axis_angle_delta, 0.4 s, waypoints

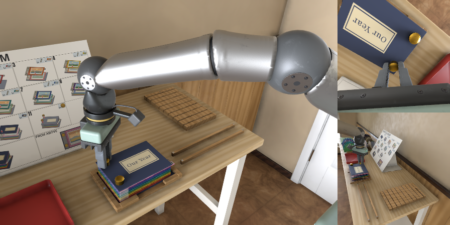R 533 474 70, 0 0 -100, -63 78 0, 19. Camera 51 685 536, 65 -54 -53, -61 -79 6

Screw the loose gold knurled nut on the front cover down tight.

position: 0.0 0.1 -0.1; rotation: 0.00 0.00 -1.00 48.0; gripper: 1.2
